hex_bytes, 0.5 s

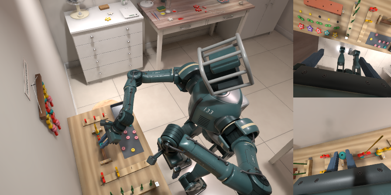R -231 989 523, -64 71 -28, -39 1 92, 22. L 86 797 341, 0 100 0, -41 0 91, 110. Base. Camera 1165, 0 76 65, 100 0 0

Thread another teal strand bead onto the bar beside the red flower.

73C7FC91D800800800DAF800800800800800800000800800800
